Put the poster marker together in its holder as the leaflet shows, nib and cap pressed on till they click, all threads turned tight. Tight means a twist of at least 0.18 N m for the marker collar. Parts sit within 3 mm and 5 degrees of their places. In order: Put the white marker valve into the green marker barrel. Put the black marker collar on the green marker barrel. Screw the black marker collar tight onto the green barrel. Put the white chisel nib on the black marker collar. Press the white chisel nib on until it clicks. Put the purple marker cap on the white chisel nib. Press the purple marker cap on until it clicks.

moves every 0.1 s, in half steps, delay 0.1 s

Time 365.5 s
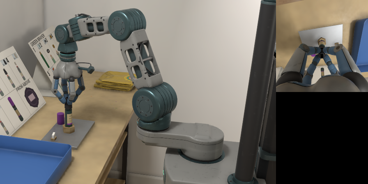C521 R439652625500600500403500476017t500482656i518500657m500518656r482500656e494568582

R502500501500614500500
R502500501500614500500
R500500500500614500500
R500500500500614500500
R500500500500614500500
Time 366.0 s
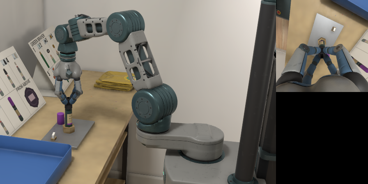C521 R439652625500600500422500563017t500482656i518500657m500518656r482500656e493569581

R502500501500614500500
R500500500500614500500e493510490
R500500500500616500500
R501500498500616500500
R502500501500614500500
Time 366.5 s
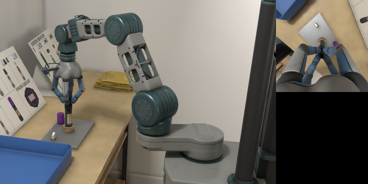C521 R439652625500600500525500597016t500482656i518500657m500518656r482500656e492571579

R500500500500614500500
R500500500500614500500
R500500500500614500500i484499492r516499492
R500500500500614500500
R500500500500614500500
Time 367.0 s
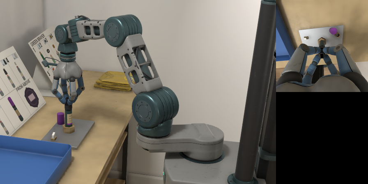C521 R439653625500600500596500529016t500482656i518500657m500518656r482500656e491572578

R501500498500608500500
R500498500500570500500
R500498500
hold
hold
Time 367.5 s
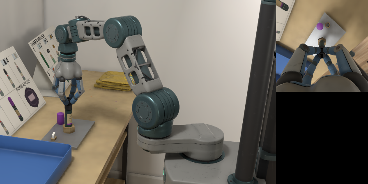C521 R439653625500600499595500469017t500482656i518500657m500518656r482500656e491573577

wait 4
Rt500504498i492499496m500492496r508499496
R498498499500498500500t500499500i501500500m500499500r499500500
R498498499500496500500t500498500i502500500m500502500r498500500
R500498500500492500500t500498500i502500500m500502500r498500500
R500498500500478500500
R500500500500458500500
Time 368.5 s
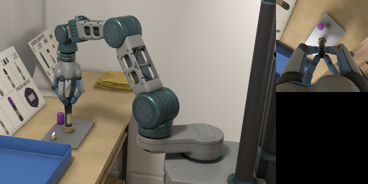C521 R439652625500600500596500473021t500479656i520500657m500520657r479500657e491572577

R500500500500426500500
R502500501500400500500
R502500501500386500500
R500500500500382500500t500501500e500500500
R500500500500382500500
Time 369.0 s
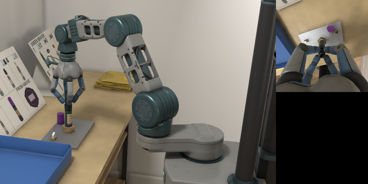C521 R439652625500600500587500550022t500479656i520500657m500520657r479500657e492571578

R500500497500382500500
R500500500500382500500
R500500500500380500500
R500500500500380500500
R502500501498382499500
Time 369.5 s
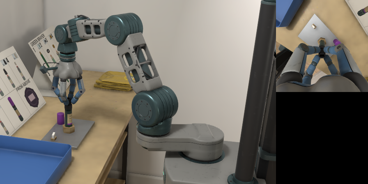C521 R439652625500600500498500600021t500480656i520500657m500520657r479500657e492570579

R500500500498382499500
R500500500500382500500
R500500500500382500500
R500498500500382500500
R500500500500382500500e500498503
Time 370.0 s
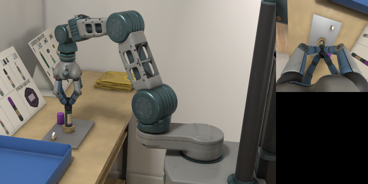C521 R439652625500600500412500547022t500480656i520500657m500520657r479500657e494568581

R500500500500382500500
R500500497500382500500
R502500501500382500500
R502500501500382500500
R500498500500382500500
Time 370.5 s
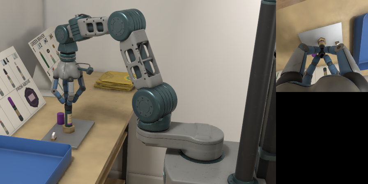C521 R439652625500600500411500455021t500480656i520500657m500520657r479500657e494568582

R500500500500382500500
R500500500500382500500
R500500500500382500500
R500500500500390500500
R500500500500428500500
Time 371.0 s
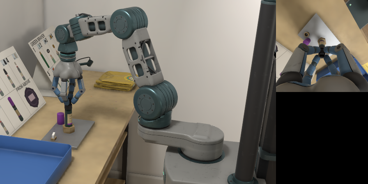C521 R439652625500600500507500400021t500480656i520500657m500520657r479500657e496566586

hold
hold
hold
R500500500500502500500t500497502i496500501m500497501r503500501
R500500500500506500500
R500500500500510500500t500498501m500496501r504500501
